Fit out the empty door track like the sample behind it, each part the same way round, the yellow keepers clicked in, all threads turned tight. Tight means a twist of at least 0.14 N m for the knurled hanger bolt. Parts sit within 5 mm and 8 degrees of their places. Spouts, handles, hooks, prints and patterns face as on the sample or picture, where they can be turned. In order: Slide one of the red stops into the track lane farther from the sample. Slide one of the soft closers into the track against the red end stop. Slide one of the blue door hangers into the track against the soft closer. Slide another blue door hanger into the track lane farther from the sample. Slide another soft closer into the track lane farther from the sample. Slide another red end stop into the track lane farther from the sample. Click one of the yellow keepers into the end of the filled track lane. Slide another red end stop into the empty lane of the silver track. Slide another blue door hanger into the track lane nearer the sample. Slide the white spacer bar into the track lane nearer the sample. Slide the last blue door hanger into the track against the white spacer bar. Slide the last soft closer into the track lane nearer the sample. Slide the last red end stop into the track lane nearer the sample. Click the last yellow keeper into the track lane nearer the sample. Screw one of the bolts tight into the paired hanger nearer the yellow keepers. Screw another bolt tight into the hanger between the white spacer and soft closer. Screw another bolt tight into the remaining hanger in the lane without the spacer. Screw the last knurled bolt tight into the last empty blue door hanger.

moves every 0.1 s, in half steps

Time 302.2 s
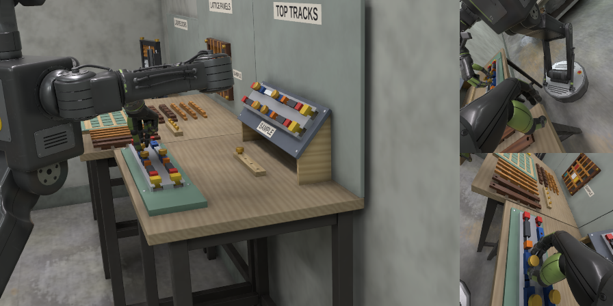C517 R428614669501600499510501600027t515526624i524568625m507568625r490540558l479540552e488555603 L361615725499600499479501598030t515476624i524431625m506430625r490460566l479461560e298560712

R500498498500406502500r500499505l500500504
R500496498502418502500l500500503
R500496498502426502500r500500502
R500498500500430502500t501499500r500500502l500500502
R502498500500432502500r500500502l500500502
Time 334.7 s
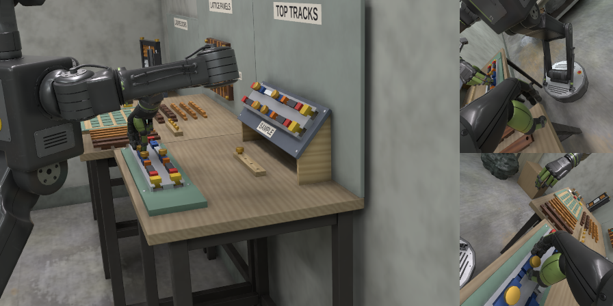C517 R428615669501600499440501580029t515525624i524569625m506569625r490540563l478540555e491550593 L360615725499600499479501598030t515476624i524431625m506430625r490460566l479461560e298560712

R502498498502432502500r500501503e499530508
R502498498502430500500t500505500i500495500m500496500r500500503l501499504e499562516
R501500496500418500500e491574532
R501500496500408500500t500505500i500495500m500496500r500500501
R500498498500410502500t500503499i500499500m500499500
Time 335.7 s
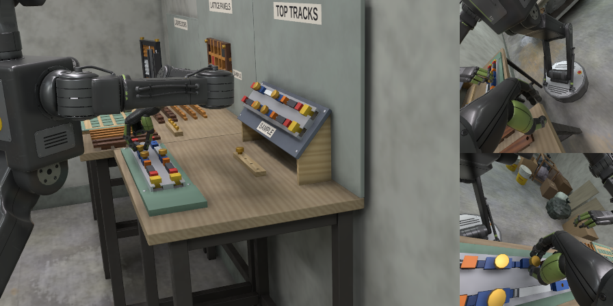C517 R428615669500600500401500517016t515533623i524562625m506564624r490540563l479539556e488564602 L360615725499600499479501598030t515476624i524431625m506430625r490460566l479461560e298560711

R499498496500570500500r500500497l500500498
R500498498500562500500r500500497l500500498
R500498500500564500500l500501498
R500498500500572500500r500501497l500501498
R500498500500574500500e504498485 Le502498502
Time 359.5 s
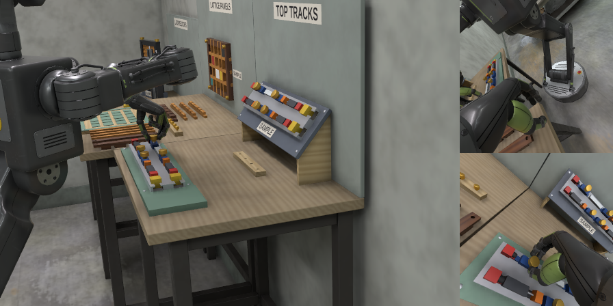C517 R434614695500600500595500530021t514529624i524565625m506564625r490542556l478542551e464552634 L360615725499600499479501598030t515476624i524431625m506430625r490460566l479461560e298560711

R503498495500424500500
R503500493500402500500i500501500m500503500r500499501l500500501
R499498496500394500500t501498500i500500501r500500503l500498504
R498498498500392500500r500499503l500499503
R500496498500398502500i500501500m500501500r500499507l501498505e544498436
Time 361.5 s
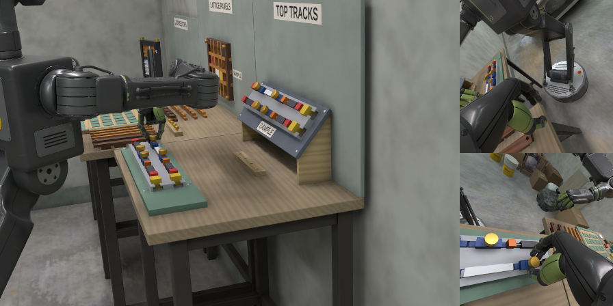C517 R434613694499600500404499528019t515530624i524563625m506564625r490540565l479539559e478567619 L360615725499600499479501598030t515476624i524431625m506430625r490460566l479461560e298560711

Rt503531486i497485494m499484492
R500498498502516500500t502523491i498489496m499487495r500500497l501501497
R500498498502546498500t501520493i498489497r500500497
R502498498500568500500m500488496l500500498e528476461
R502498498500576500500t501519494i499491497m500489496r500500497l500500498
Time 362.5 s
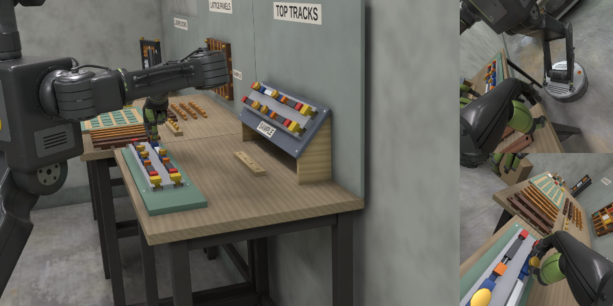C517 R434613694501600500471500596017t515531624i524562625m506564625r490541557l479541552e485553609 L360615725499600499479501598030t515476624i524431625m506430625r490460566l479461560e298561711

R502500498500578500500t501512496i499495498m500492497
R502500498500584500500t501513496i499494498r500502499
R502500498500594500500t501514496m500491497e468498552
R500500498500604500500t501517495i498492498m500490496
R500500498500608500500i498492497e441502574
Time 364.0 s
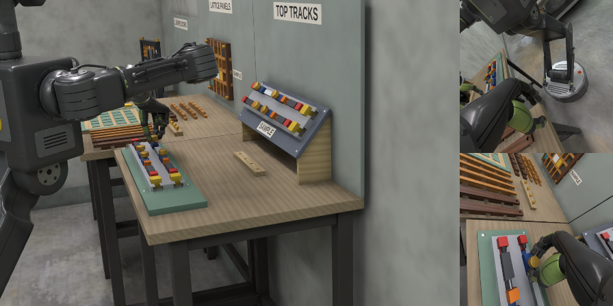C517 R434614694500600499545501589028t514525624i524568625m506569625r490542558l478541552e479551618 L361615725499600499479501598030t515476624i524431625m506430625r490460566l479461560e298561711

R500496498502408502500t501499501i499501501r500499505
R500496498502416502500r500499505l501500502
R500496498500424502500r500500504
R502496500502430502500l500500502
R502496500502432502500t500506500i500494500m500495500r500500502l500500503
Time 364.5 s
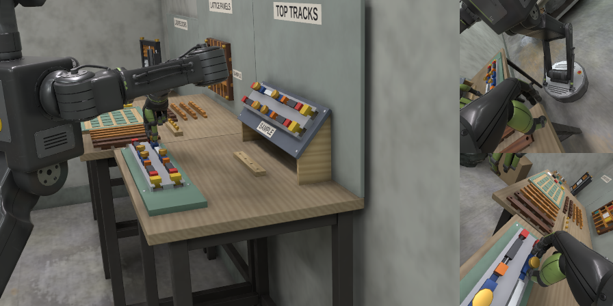C517 R434614694500600499460501592030t515524625i523569626m506569625r490540565l479539558e485552609 L360615725499600499479501598030t515476624i524431625m506430625r490460566l479461560e298561711

R502498500502432500500r500500501e498548511
R500498498502428500500m500495500e491568518
R499498496500426500500t500510497i500495498m500496498r500500499l501500499
R499500496500426500500t501517495i499492497m499493497r500500497l501500497
R500498498500434500500
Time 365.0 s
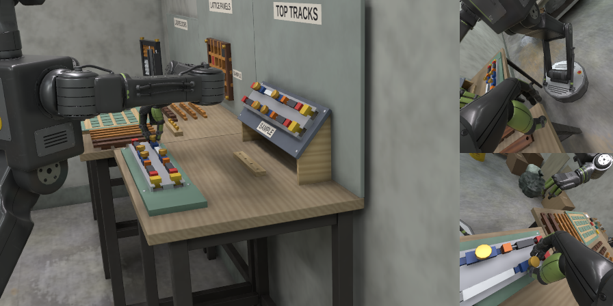C517 R434614694500600500412500547018t516531624i524563625m506564625r490540565l479539559e481565615 L360615725499600499479501598030t515476624i524431625m506430625r490460566l479461560e298560711

R500496498502488500500t501517494i499492497m500493497r500500497l501500497
R500498498502546500500t501519493i499490497m500492497r500500497e520484472
R501498496500570500500t501518494i499491498r500500497l500500498e527460463
R501498496500574500500t501519493i498491497r500500497l500500498
R500498498500574500500m500491496r500500497l500500498
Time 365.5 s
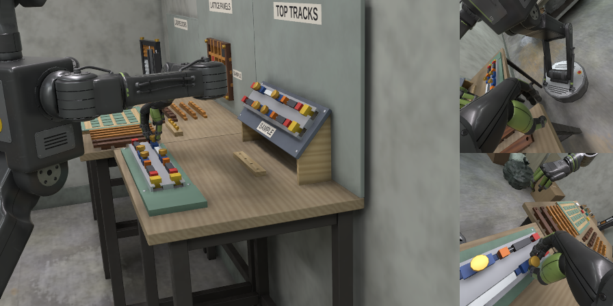C517 R434614694500600500426500567017t515531624i524563625m506564625r490540561l479540555e484559610 L360615725499600499479501598030t515476624i524431625m506430625r490460566l479461560e298561711

R500498498500572500500t502517494m500492497l500501498
R500498498500570500500e501476496
R499498496500570500500t503520493i499491497m500491496r499501498l500501498
R501498496500576500500t503521493
R502498498500584500500i498490497r500501499
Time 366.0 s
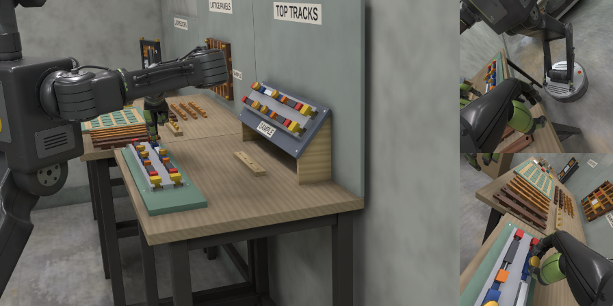C517 R434614694500600499485501599017t515531624i524562625m507564625r490540557l479541552e484553610 L360615725499600499479501598030t515476624i524431625m506430625r490460566l479461560e298561711

R500498500500592500500r500502499l500501499
R500498500500600500500
R500498500500606500500
R500498500500608498500t503519494i499491498m499491497r500501499e437508575
R502498498500604498500t502511497i499495498m499495498
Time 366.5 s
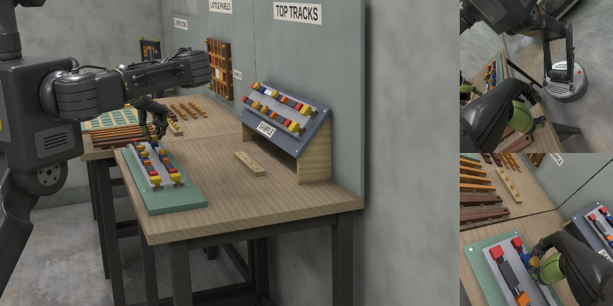C517 R434614694500600500576500565017t515531624i524562625m507564625r490542556l478542551e472554627 L360615725499600499479501598030t515476624i524431625m506430625r490460566l479461560e298561711

R501498496500590500500t500501500i500499500m500499500r500499500e442508554
R499498496500552500500t500498500i500502500m501502500r500499501e461486533
R499498496500488498500t500496500i500504500m501504500e500470498
R501498496500434500500i500505500m500504500
R503498495498406502500i500503500m500502500
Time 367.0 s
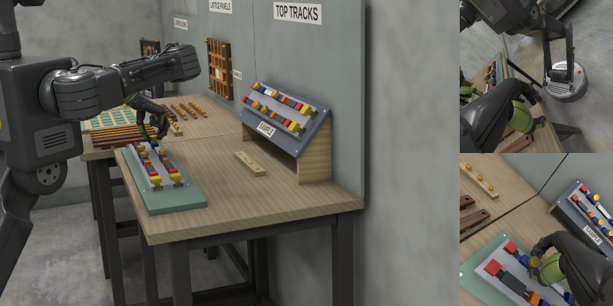C517 R434614694500600500587500550025t514527624i524566625m507568625r490542557l478542551e468551630 L360615725499600499479501598030t515476624i524431625m506430625r490460566l479461560e298561712

R501498496500396502500t500498500i500502500r500500503l500499501
R500498498500392500500i500501500m500501500r500499504l501498505
R498498498500396500500t501498500i500501500l500499504
R498498498502404502500i500501500m499501500r500499505l500499503e537502443
R499498496500410502500r500499504l501498503
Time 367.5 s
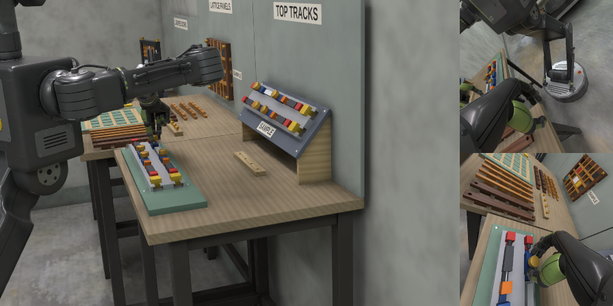C517 R434614694501600499508501600029t515525624i524569625m507569625r490540561l478540555e482552613 L360615725499600499479501598030t515476624i524431625m506430625r490460566l479461560e298561711

R502496498500418502500r500500504
R502496500502426502500r500500502l501499502
R500498500502430502500t500503500i500497500m500497500r500500502l500501502
R500498500500430502500t500504500i500495500m500496500l500501502
R500496498500428500500t500504500m500496500e491564518
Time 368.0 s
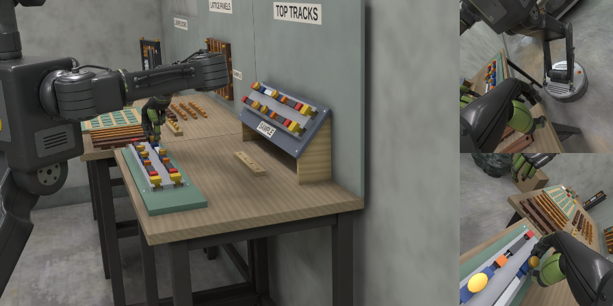C517 R434614694500600499441501580025t515527624i524566625m506567625r490540566l479539559e484556610 L360615725499600499479501598030t515476624i524431625m506430625r490460566l479461560e298561711

R499496496502426500500t500504500i500496500m500496500e483582523
R501500496502426502500t500505499m500498499e472572537
R500500498500428500500t501517495i499492498m500492497r500500498l500500498
R499500496500476500500t502528489i498486495m500487494r500500497
R499498496502536500500t503531486i497484493m499485493l501500497
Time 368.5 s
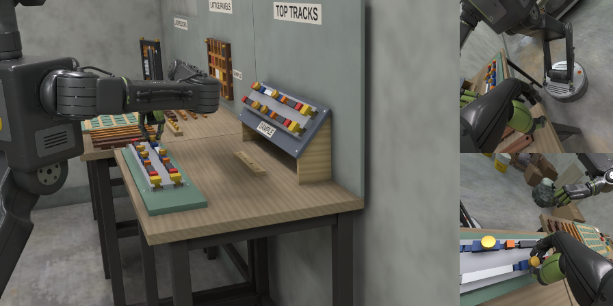C517 R434614694499600500407500538017t516531624i524563625m506563624r490540564l479539558e479570617 L360615725499600499479501598030t515476624i524431625m506430625r490460566l479461560e298560711

R501498496502570498500t503531487i497484494m499485494r500500497
R501498496500580500500t503529488i497485495r500500497l501501497e523474468
R500498498500580500500t503528488m500486494r500500497
R500498498500578500500t503524490i498487495m500488495r500500497l500500498e510484484
R500498498500578500500t502519494i499490497m500491497r500500497l500500498
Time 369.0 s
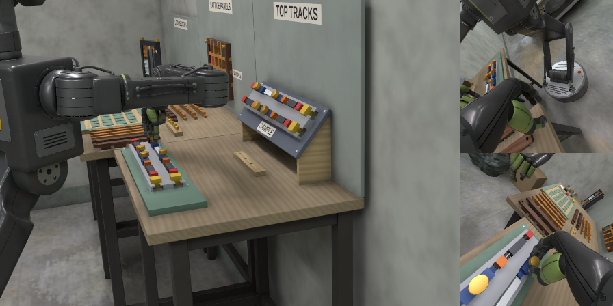C517 R434614694500600500454500589016t515532624i523562625m505563625r491540560l479540554e485564608 L360615725499600499479501598030t515476624i524431625m506430625r490460566l479461560e298560711

R502500498500580500500t501512496i499493498m501494498l500500498
R502500498500586500500t501510497i499495498m501495498r499501498l500501498
R502500498500590500500t501508498i499496499m500496499
R500500498500598500500
R500500498500606500500t502515496i499493498m500492497r500502499l500501499e449502573
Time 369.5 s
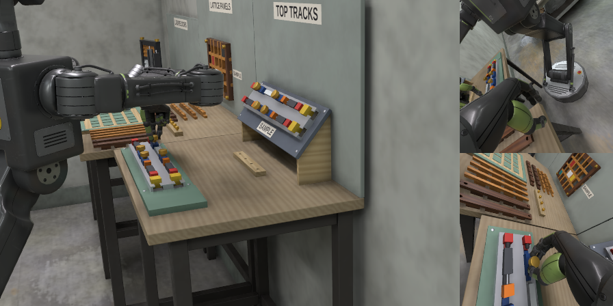C517 R434614694500600500526500597018t515531624i524563625m506564625r490541557l479541552e480565616 L360615725499600499479501598030t515476624i524431625m506430625r490460566l479461560e298560711

R502500498500608500500t502519494i498490497m500490496
R502500498500608498500i498491497e433496576
R500500498498596500500t502518494r500501499e436468567
R500500498498580500500t502517495m499491497e444450554
R501498496500548500500i499492498
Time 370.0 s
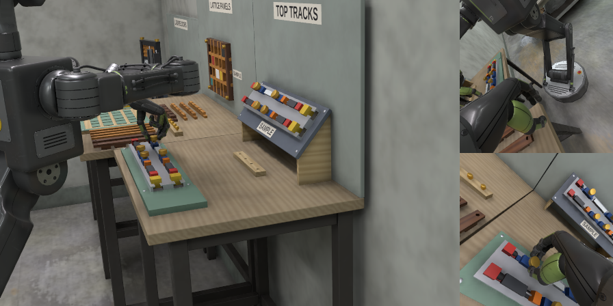C517 R434614694499600500594501535017t515531624i523562625m506563625r490543556l478542551e465559634 L360615725499600499479501598030t515476624i524431625m506430625r490460566l479461560e298561712

R501498496500518500500t502516495m500492497e486490512
Rt502515495i499493498
Rt502513496i499494498m500494498
Rt502511497i499495498
Rt502511497m500495498
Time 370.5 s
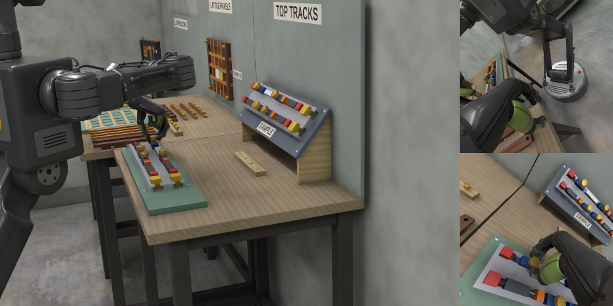C517 R434614694500600500598500520017t515530624i524562625m506563625r490543556l478542551e463558635 L360615725499600499479501598030t515476624i524431625m506430625r490460566l479461560e298561712

R500498498500484500500t501506498i499497499m500497499e505478495
R502498498500454500500t500501500i500499500m500499500e523466480
R502498498500426500500t499498500i500502500m500502500
R501498496500406500500t499497500i500504500m500504500
R501500496500396502500t499496500i500505500m500505500
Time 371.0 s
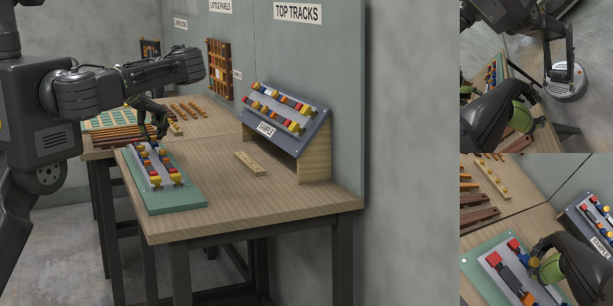C517 R434614694500600499575500566022t515528624i524564625m506565625r490543556l478542551e472553627 L360615725499600499479501598030t515476624i524431625m506430625r490460566l479461560e298560712

R500498498502392502500
R500496498502396502500i500503500r500500503l500500502e548500434
R500496498502404502500m500501500r500499504l500499503
R500496498500412502500r500498507l501498506
R500498498500420502500
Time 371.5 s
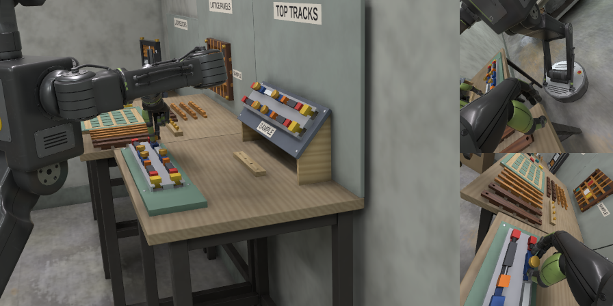C517 R434614694501600499491501600029t515525624i524569625m506569625r490541560l479540554e484553611 L360615725499600499479501598030t515476624i524431625m506430625r490460566l479461560e298561711

R502496500502426502500r500501503l500500503
R502496500502430502500t500504500i500497500m500497500r500499503l500499503
R500496500502430500500t500505500i500496500m500495500r500499503
R500498498502428500500t500505500i500496500e490560516
R499498496500426500500t500501500i499500500m501500500
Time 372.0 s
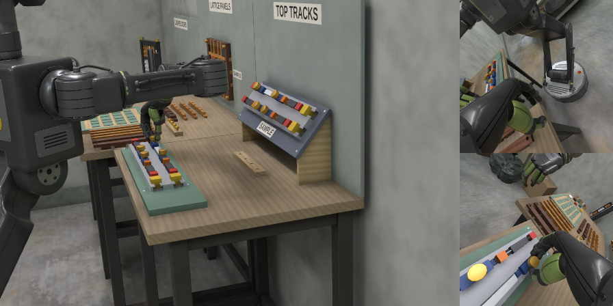C517 R434614695501600500435500576023t515528624i524566625m506565625r490540566l479539559e484561610 L360615725499600499479501598030t515476624i524431625m506430625r490460566l479461560e298560711

R501500496500426500500t501512497i499495499m500495498r500500499l500501499
R500498498500428500500t502524491i498489496m499489495r500500497l501501498
R499498496500476500500t504533485i498483494m499484493l501500497
R499498496502536500500t503531486r500500497l501500497
R499498496502566500500r500500497e527470463
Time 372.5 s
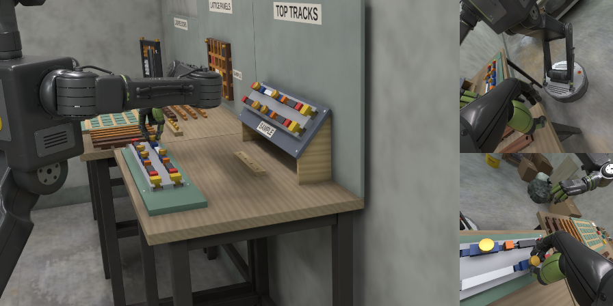C517 R434614694500600500412500548016t516533623i524564625m506564624r490540563l479539556e481566614 L360615725499600499479501598030t515476624i524431625m506430625r490460566l479461560e298560711

R499498496500574500500r500500497l500500498
R502498498500572500500t502528488i498486495r500500497l500500498
R500498498500570500500t502525490i498487496m499487495r500500497l500500498
R500498498500570500500t501522492i498489497m500488496l500501498e500450498
R500498498500568500500t501519493i498490497m500490496r500501498l500501498
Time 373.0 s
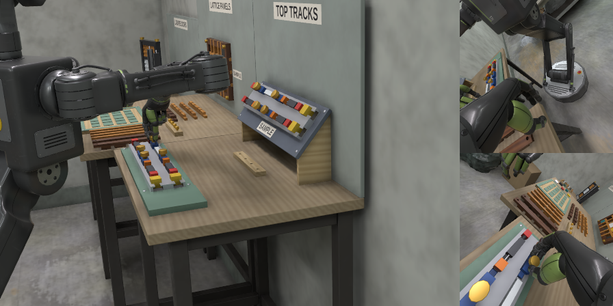C517 R434614694500600500456501590016t515533624i524563625m506564625r491540559l479539553e485554609 L360615725499600499479501598030t515476624i524431625m506430625r490460566l479461560e298561711

R500498498500572500500t501517494i498491497m500491496
R500498498500580500500t501514495i499493498m500493497r499501498l500501499
R502498498500586500500t501512496i499494498r499501499l500501499
R502498498500594500500t502515495i499493498m500492497e464496554
R500498498500604500500t503521493i498490497m499489496r500502499
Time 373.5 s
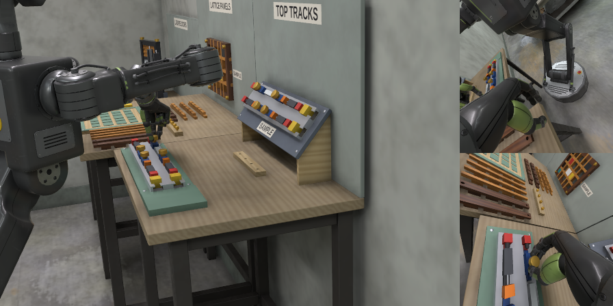C517 R434614694500600499528501596017t515532624i524563625m507564625r490541557l478541551e479552618 L360615725499600499479501598030t515476624i524431625m506430625r490460566l479461560e298561711

R500498498500608500500t503526490i498488496m499487495
R500498498500608500500t503521493i498491497m499490496e435508571
R502498498500596498500t501507498i500497499m500497499r500499500
R502498498500572498500t500498500i500501500m501501500
R501498496500514500500t500496500i500503500m501503500
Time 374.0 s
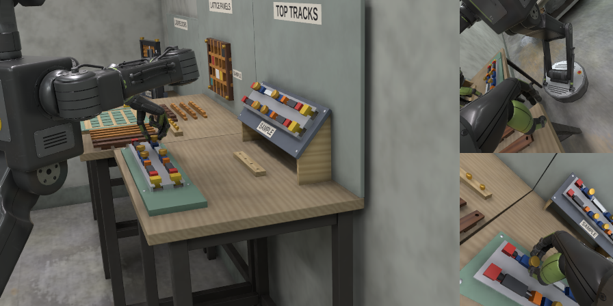C517 R434614695500600500596500529019t514531624i524564625m506565625r490542556l478541551e464554634 L360615725499600499479501598030t515476624i524431625m506430625r490460566l479461560e298561711

R501498496500454500500t500496500i500504500m500504500
R503498495500414500500m500503500e551480451
R501498496500396500500t500499500i500501500
R499498496500392502500t500499500i500501500r500499502l500499501
R498498498500394502500t501498500r500499504l501498503e555498428
